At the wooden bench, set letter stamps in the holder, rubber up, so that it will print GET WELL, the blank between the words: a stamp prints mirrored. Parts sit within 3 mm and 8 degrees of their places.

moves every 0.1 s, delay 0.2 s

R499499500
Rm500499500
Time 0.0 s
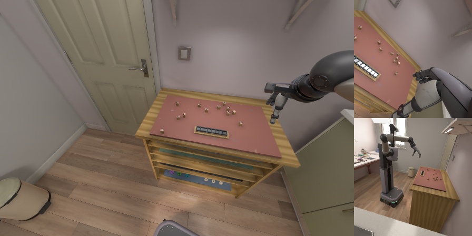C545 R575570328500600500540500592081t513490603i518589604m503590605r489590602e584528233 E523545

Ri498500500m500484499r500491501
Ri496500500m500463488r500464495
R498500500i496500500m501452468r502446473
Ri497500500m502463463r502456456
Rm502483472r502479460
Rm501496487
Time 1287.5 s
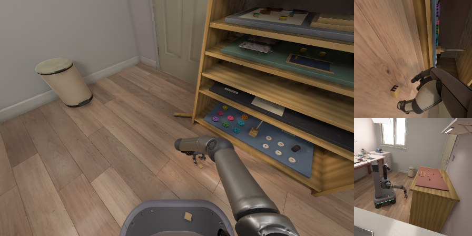C548 R534692332528582450587500549033t513508605i513571605m505537563r492534556e534600302 E500548

R503521494t500512500i500488500
R504521494500498500500t500511500i500490500
R504519495t500504499i500496499m500500499r500500499
R503514496t500501500i500497500
R501509498t500501499i500498499
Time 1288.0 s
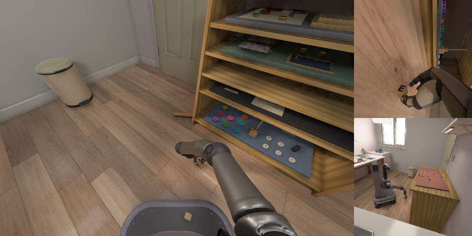C548 R535699330528582450587500550013t513522605i513557606m506537563r492534556e533605300 E500548

R500504498t500505499i500494499m500500499r500500499
Rt500502500i500499500m500500501r500500501
Rt500502500i500498500m499500500r500500501
Rt501505499i501495499m500500498r500500498
hold
Rt501506499i501494499m500500497
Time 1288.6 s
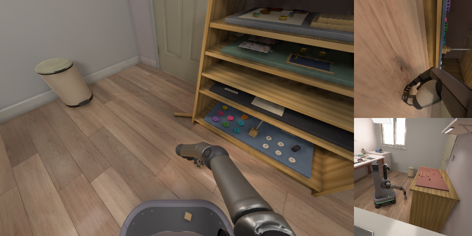C548 R536702329529582451586500550008t513524604i513553605m505537561r492534554e532608299 E500548

Rm500500497r500500498
Rt500506499r500500498
Rt500507498i500493498m500500497r500500498
R500497500t500505499i500495499r500500498
R500492500t500504499i500497499r500501498
R500485500t500502499m500500501r500501499
R500478500t500502500i500498500r500501501e512482510
R500473500t500502500m500500502r500500502
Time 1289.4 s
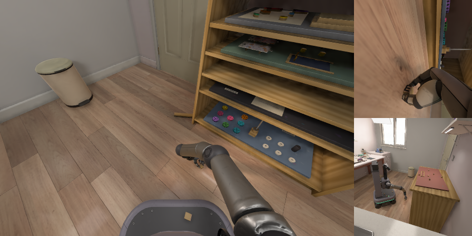C548 R536701329529582451586500550008t513524604i513553605m505537556r492534550e532607299 E500548

R500471500t501505499i501495499
R500472500t501504499i501495498
R500477500i501495499
R500484500i500497499
R500491500t500503500m500500501
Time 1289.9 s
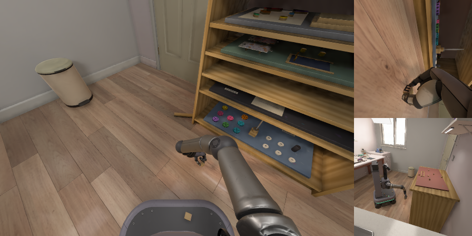C548 R535691329529582451586500550008t513524604i513553605m505537558r492535552e537597303 E500548

Rr500500501
Rm500500502
hold
Ri500498500r500499501
R501498500m500500501
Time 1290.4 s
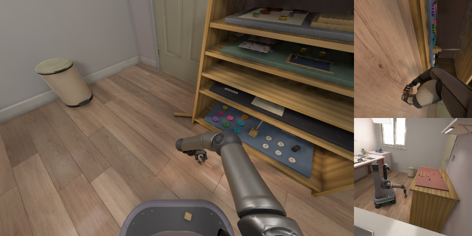C548 R535687329529582451586500550009t513524605i513553605m506537559r492535552e539593304 E500548

R503491502503500501500t499502499r500500501
R506482505507500504500r500500501
R511469508513500507500e533463503
R515458510518500510500t500502500m500500501
R518446513522500513500
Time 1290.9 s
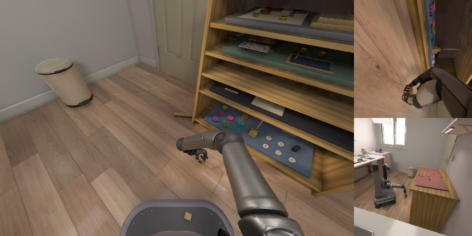C548 R536685330527584453586500550009t512524605i513554606m506537560r492534554e541590305 E500548

R521438515525500515500t501502500
R523432516528500517500e561440473
R524430515529500518500e564447462
R525428516530500518500e565456452
R524428516531500518500e562467445
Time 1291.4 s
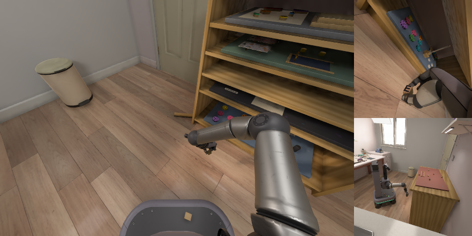C548 R544663336511598483586499550009t512524605i513554606m506537561r492534554e562566301 E500548

R524431516530501517500e558480441
R523435515528501517500
R521441514526500515500
R518449513523500513500
R514460510518500510500
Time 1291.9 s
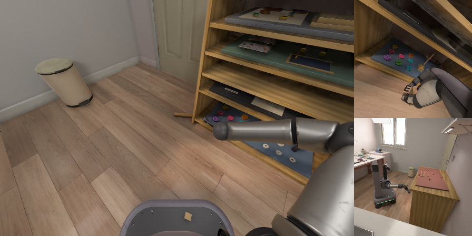C548 R554634345485595526587500550009t513523605i513554606m506537561r492534554e587553278 E500548

R510471507513500507500
R506483504
hold
R500497501501500501500
R500499500
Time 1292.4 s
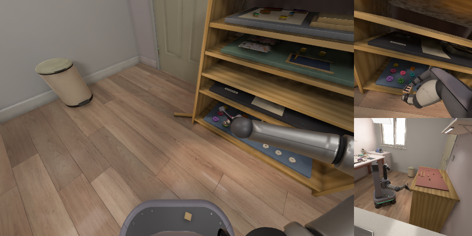C548 R559617350472583549587500550009t513523605i513554606m506537561r492534554e598556263 E500548

hold
hold
R500499500
R500496500e500497501
R500491500e500492501
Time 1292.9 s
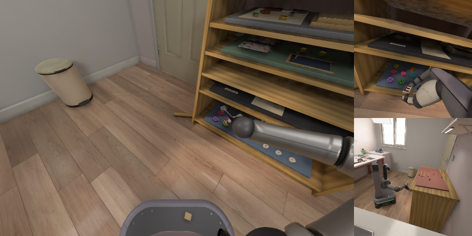C548 R559617350471582550587500550009t513523605i513554606m506537561r492534554e598557263 E500548

R499486500e500486501
R499481500e500482501
R499477500e500477500
R500472500e500474499
R500468500e500472498
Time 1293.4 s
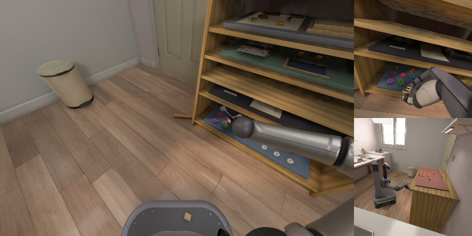C548 R559617350471582550587500550009t513523605i513554606m506537561r492534554e598558263 E500548

R500467500e500472498
R500469500e500473499
R499472500e500474500
R499473500e500474500
R499474499e500475500
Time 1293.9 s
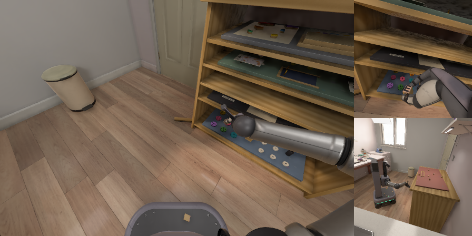C548 R559615350471582550587500550009t513523605i513554606m506537561r492534554e598557262 E500548

R500473499e500475500
R500472500e500474500
R500473500e500473500
R499474500e500473501
R499473500e500473501
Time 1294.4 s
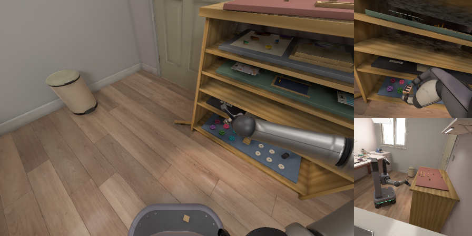C548 R559615350471582550587500550009t513523605i513554606m506537561r492534554e598558262 E500548

R499471500e500472500
R500472500e500473500
R500471500e500472500
R500471500e500472500
R499470500e500471500
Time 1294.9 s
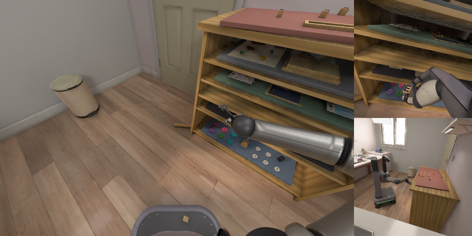C548 R559616350471582550587500550009t513523605i513554606m506537561r492534554e598558262 E500548

R499470499e500472500
R499471499e500472500
R500472500e500472500
R500473500e500472500
R500472500e500472500
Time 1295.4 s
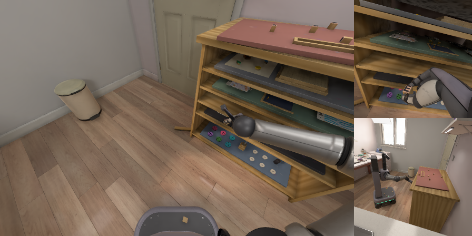C548 R559615350471582550587500550009t513523605i513554606m506537561r492534554e598558262 E500548

R499471500e500472500
R499471500e500473500
R499472500e500473500
R499472500e500473500
R499472499e500473500
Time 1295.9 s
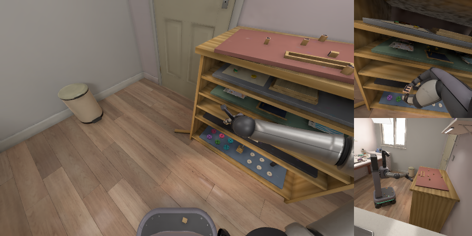C548 R559616350471582550587500550009t513523605i513554606m506537561r492534554e598558262 E500548

R499474499e500473500
R500477500e500475501
R500482500e500478502
R500487500e500485501
hold
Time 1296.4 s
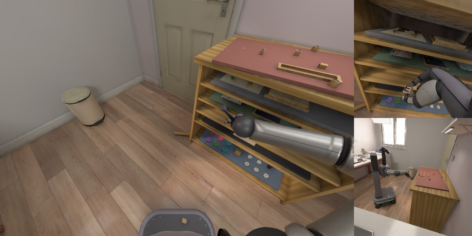C548 R559616350471582550587500550009t513523605i513554606m506537561r492534554e598558263 E500548

hold
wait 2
R499497500
R499493500e500495500
R499489500e500490500
R499484500e500484500
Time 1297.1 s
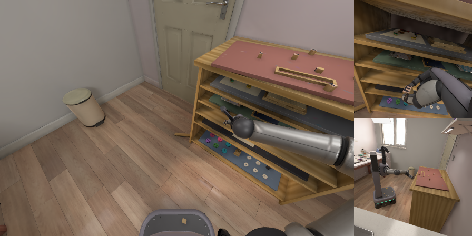C548 R559617350471582550587500550009t513523605i513554606m506537561r492534554e598557263 E500548

R499480499e500480500
R499475499e500476500
R499470499e500473499
R500466500e500472498
R500468500e500473498
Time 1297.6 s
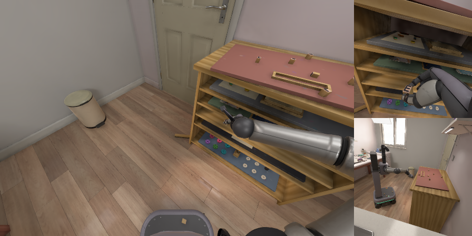C548 R559617350471582550587500550009t513523605i513554606m506537561r492534554e598557263 E500548

R500471500e500475499
R499475500e500476500
R499475500e500476500
R499475500e500476500
R499475500e500476500
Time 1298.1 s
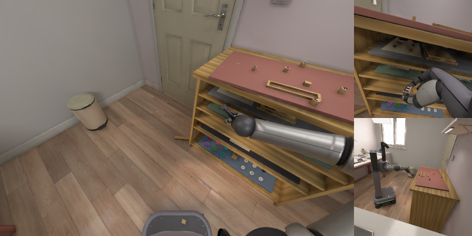C548 R559615350471582550587500550009t513523605i513554606m506537561r492534554e598556262 E500548

R499475499e500476500
R499475499e500476500
R499475499e500476500
R499475500e500476500
R499475500e500476500
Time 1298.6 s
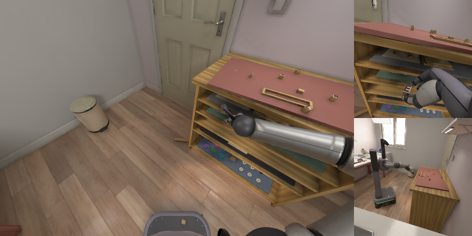C548 R559615350471582550587500550009t513523605i513554606m506537561r492534554e598556262 E500548

R499475500e500476500
R500474500e500476500
R500474500e500475500
R499475500e500475500
R499475499e500476500
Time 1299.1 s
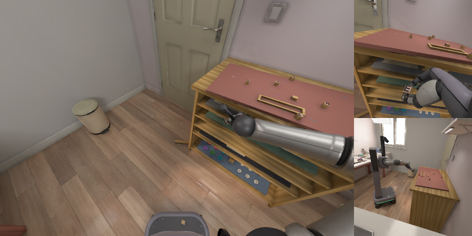C548 R559615350471582550587500550009t513523605i513554606m506537561r492534554e598556262 E500548

R499475499e500476500
R499474500e500475500
R499474500e500475500
R499474500e500475500
R499475500e500475500
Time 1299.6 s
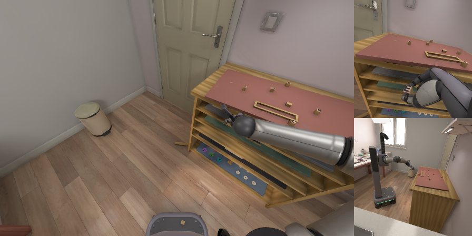C548 R559615350471582550587500550009t513523605i513554606m506537561r492534554e598556262 E500548

R499475499e500476500
R499475499e500476500
R499474499e500476500
R499474500e500475500
R499474500e500475500
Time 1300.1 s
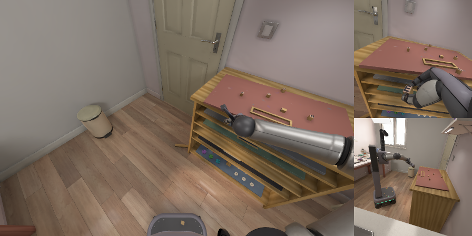C548 R559615350471582550587500550009t513523605i513554606m506537561r492534554e598556262 E500548

R499474500e500475500
R499474500e500475500
R499476500e500476501
R499480500e500476502
R499485500e500482502
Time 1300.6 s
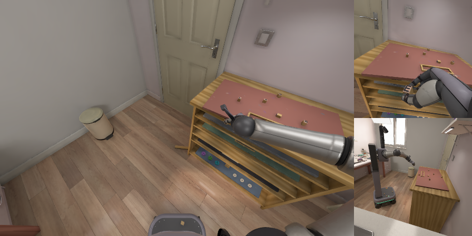C548 R559615350471582550587500550009t513523605i513554606m506537561r492534554e598556262 E500548

R499491499e500489501
hold
hold
R499498500
hold
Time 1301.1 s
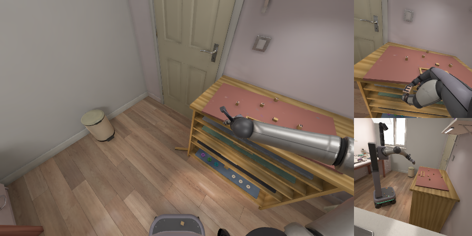C548 R559618350471582550587500550009t513523605i513554606m506537561r492534554e598557263 E500548

R499498500
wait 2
B505500496
B516501489
B529502480
B540502472
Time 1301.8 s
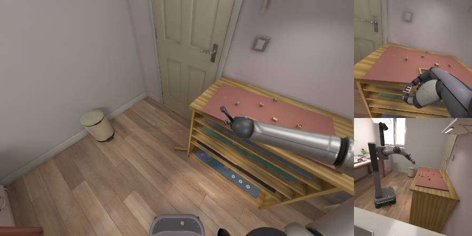C548 R559617350471582550587500550009t513523605i513554606m506537561r492534554e598557264 E500548

B549502466
B556502461
B561502457
B563501455
B563501455
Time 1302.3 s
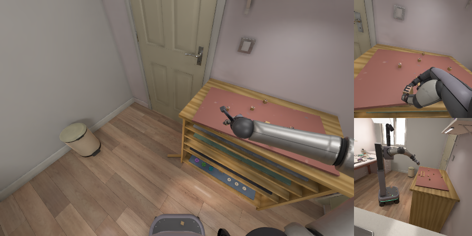C548 R559617350471582550587500550009t513523605i513554606m506537561r492534554e597557262 E500548

B560502457
B555502461
B548502466
B538502472
B527501480
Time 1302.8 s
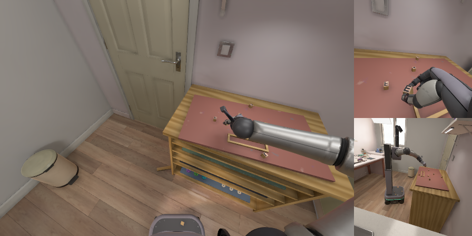C548 R559618350471582549587500550009t513523605i513554606m506537561r492534554e598557261 E500548

B516500489
hold
hold
hold
hold
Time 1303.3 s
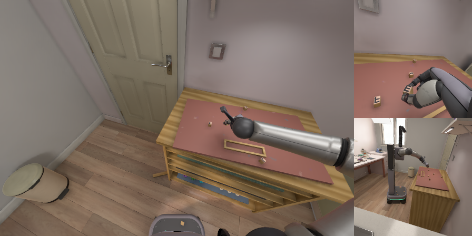C548 R559617349471582549587500550009t513523605i513554606m506537561r492534554e598557262 E500548

hold
hold
hold
hold
R499502501
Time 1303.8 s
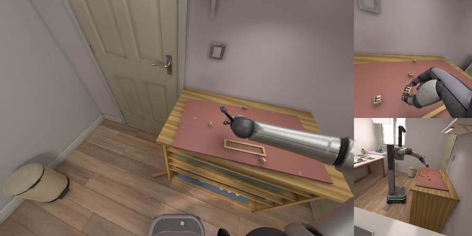C548 R559617350471582550587500550009t513523605i513554606m506537561r492534554e598557263 E500548

R499506502
R499512504
R499516506
R499519507
R499521508
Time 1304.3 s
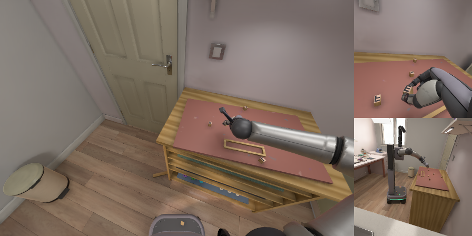C548 R559620351471582550587500550009t513523605i513554606m506537561r492534554e597557264 E500548

R499523508
R499523509
R499522508
R499520507
R500516505
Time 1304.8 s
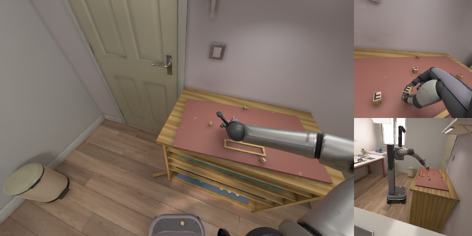C548 R559630354471582549587500550009t513523605i513554606m506537561r492534554e595559270 E500548

R499512504
R499509502
R499508500
R500505498
R501503496
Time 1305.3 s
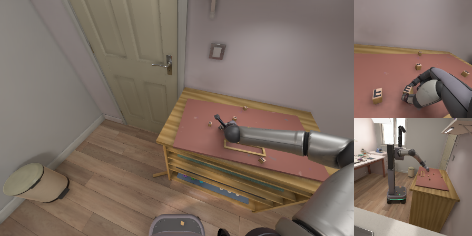C548 R559636357471582550587500550009t513523605i513554606m506537561r492534554e593561275 E500548

R502501495
R502501495
hold
hold
hold
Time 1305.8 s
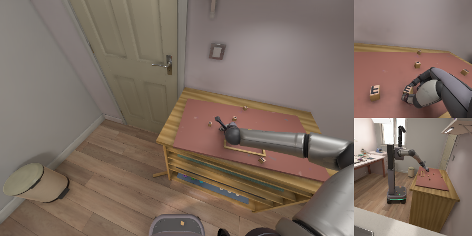C548 R560637355471582550587500550009t513523605i513553606m506537561r492534554e593562274 E500548

hold
hold
hold
R498500499
hold
hold
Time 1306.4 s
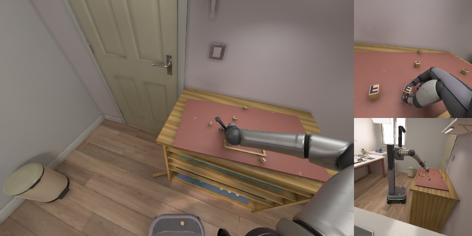C548 R560637355471582550587500550009t513523605i513553606m506537561r492534554e593562274 E500548

hold
Rt500501500i500499500
Rt500499500i500499500
Rt500498500i500501500
R499499500t500497500i500503500
R499496500t500496500i500504500
R499491500t500493500i500508500
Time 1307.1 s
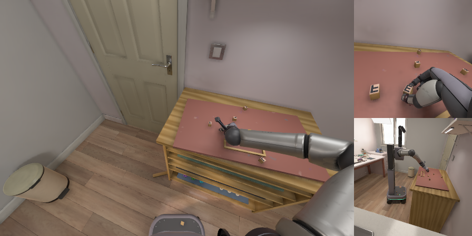C548 R560638355471582550587500550010t513523605i513554606m506537561r492534554e593562274 E500548

R499485499499500499500t500486499i500515499m500500501r500500501
R499482499498500498500t500485499i500517499
R499480501494500496500
R498482502489500493500t500494500i500506500
R497486503484500491500
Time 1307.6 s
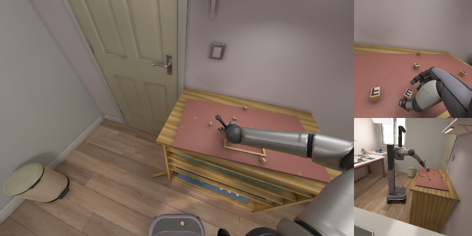C548 R560634355472583549587500550030t513510605i513569605m506537562r492534555e594560273 E500548

R496492503481500489500
R497495503479500488500
R497497503478500487500
R497498503479500487500
R496499503480500488500
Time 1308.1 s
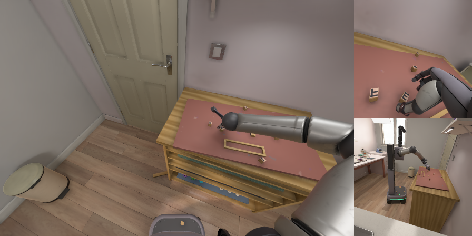C548 R560629355483594529587500550039t512504604i513575605m506537562r492534555e587552278 E500548

R497499502484500491500
R497498501488500493500
R498499500493500496500
hold
hold
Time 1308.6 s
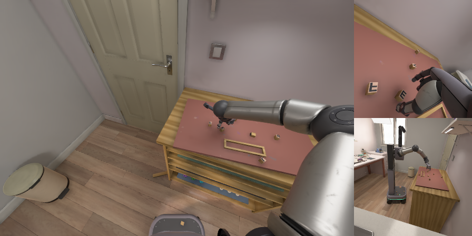C548 R559629356498600503587500550039t512504605i513575605m506537562r492534555e576548287 E500548

hold
R499494499
R499489499
R499482499
R499479499e504495494
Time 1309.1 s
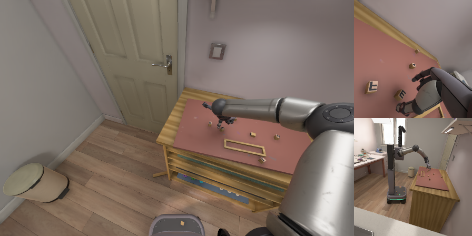C548 R559629356500600500587500550039t512504605i513575605m506537562r492534555e574548288 E500548

R499480500
R499483499
R499489499
hold
hold
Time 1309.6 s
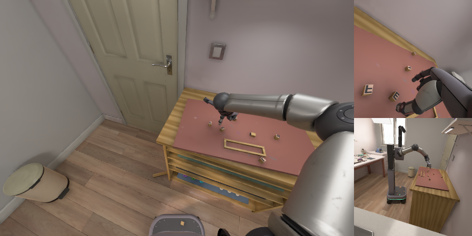C548 R559621356500600500587500550039t512504605i513575605m506537562r492534555e576545285 E500548

hold
hold
R499499500 B497501500
B489504500
B478508500
B467512500
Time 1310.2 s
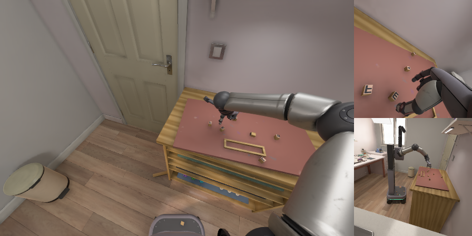C548 R559621355500600500587500550039t512504605i513575605m506537562r492534555e576545285 E500548

B457516500
B449518500
B444520500
B442521500
B441522500
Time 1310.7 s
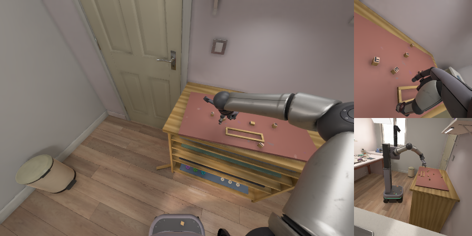C548 R559620355500600500587500550039t512504605i513575605m506537562r492534555e577545288 E500548

B442521500
B446520500
B452518500
B460515500
B470511500
